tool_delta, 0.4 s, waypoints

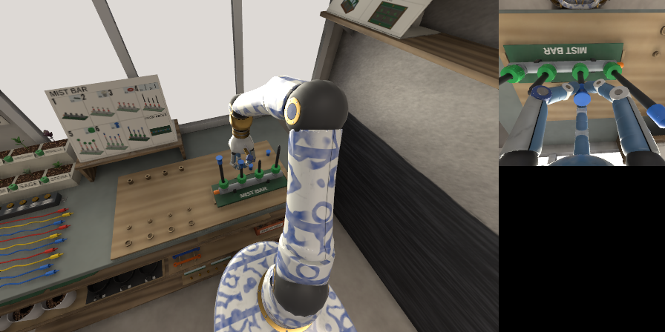R -33 581 517, -3 100 -6, -98 -2 19, 10, tips 0 -13 145, 11 6 145, -12 7 146. Base. Camera 1514, 0 75 66, 100 0 0

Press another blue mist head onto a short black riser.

R500500511500500500509t500523486i470484476m530482476 B500500500
